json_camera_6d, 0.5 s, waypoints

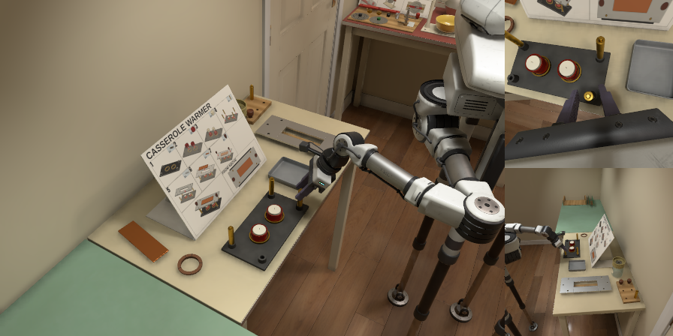R 144 69 1319, -51 59 62, 13 -66 74, 36. Base. Camera 1011, -1 -75 -66
{"arm": {"position": [0.144, 0.069, 1.319], "rotation": [-0.847, -0.465, -0.258, 0.134, -0.656, 0.743], "gripper": 0.036}, "base": [0.000, 0.000, 0.000]}

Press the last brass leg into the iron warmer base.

{"arm": {"position": [0.118, -0.050, 1.347], "rotation": [-0.824, -0.547, -0.148, 0.294, -0.636, 0.713], "gripper": 0.036}, "base": [0.000, 0.000, 0.000]}
